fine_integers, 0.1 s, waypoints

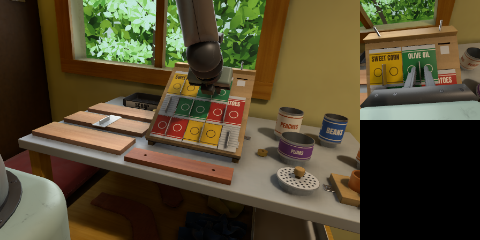R 680 -139 165, 86 0 -52, 0 -100 0, 20. Base. Camera -46 -257 326, 90 27 -34, 31 -95 6
67996,-13853,16522,-27317,-31,-15427,1977,0,0,0

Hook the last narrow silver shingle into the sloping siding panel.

66661,-13323,17922,-27322,-28,-15409,2577,46,-3,1
